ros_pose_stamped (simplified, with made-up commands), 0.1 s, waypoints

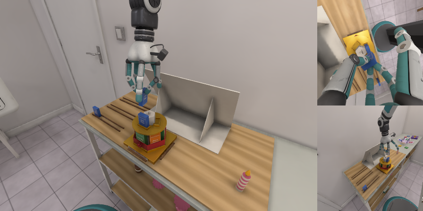R 447 -191 277, -23 -4 -97, -21 98 1, 14, tips 0 -14 147, 89 -29 145, 9 13 146, -9 12 147, -90 -29 145. Base. Camera 107 -462 497, 71 44 -55, 52 -86 -2
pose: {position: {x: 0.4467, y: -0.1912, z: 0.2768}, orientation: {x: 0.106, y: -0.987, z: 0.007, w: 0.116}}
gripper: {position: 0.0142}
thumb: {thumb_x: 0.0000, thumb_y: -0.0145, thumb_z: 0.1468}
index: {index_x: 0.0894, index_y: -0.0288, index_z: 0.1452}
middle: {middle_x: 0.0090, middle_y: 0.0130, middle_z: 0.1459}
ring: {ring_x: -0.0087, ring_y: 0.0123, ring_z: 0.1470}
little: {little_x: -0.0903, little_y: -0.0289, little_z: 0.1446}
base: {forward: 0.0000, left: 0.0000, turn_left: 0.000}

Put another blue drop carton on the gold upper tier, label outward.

pose: {position: {x: 0.4781, y: -0.2332, z: 0.2338}, orientation: {x: 0.161, y: -0.980, z: 0.015, w: 0.119}}
gripper: {position: 0.0004}
thumb: {thumb_x: 0.0000, thumb_y: -0.0050, thumb_z: 0.1419}
index: {index_x: 0.0893, index_y: -0.0287, index_z: 0.1452}
middle: {middle_x: 0.0090, middle_y: 0.0070, middle_z: 0.1439}
ring: {ring_x: -0.0077, ring_y: 0.0033, ring_z: 0.1430}
little: {little_x: -0.0900, little_y: -0.0287, little_z: 0.1448}
base: {forward: 0.0003, left: 0.0008, turn_left: 0.000}
